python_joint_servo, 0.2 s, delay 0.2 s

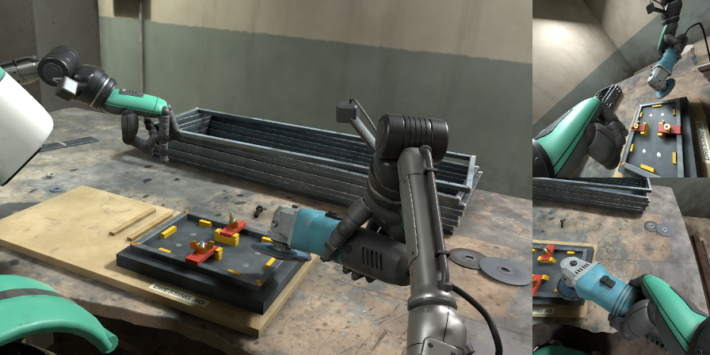R joints 98 58 -46 96 88 -100 54, 575 -246 155, -31 43 -85, 91 -13 -40, 27, tips 23 29 122, 18 79 125, 4 65 124, -12 64 120, -28 69 109. L joints 137 64 -90 114 99 -49 12, 583 111 215, 24 -24 -94, -69 64 -34, 0, tips 21 -44 80, 18 -45 124, 6 -44 74, -10 -40 66, -23 -38 60. Torso joints 76. Base. Camera 6 -509 500, 77 53 -35, 59 -80 7
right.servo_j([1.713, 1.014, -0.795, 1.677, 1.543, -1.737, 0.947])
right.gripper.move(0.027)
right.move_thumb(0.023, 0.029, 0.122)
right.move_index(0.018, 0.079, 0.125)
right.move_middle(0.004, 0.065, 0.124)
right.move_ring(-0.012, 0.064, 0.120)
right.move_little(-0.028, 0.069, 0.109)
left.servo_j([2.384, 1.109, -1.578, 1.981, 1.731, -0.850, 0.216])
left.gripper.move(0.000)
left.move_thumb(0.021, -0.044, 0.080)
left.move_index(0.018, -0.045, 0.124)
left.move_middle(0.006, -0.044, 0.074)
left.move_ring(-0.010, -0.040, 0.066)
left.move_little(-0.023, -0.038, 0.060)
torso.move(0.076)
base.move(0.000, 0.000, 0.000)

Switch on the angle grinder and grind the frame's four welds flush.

right.servo_j([1.618, 1.257, -0.708, 1.920, 1.718, -1.685, 0.995])
right.gripper.move(0.012)
right.move_thumb(0.021, 0.063, 0.106)
right.move_index(0.020, 0.049, 0.117)
right.move_middle(0.005, 0.057, 0.121)
left.servo_j([2.385, 1.114, -1.578, 1.986, 1.731, -0.850, 0.217])
left.move_index(0.017, -0.047, 0.124)
left.move_ring(-0.010, -0.040, 0.067)
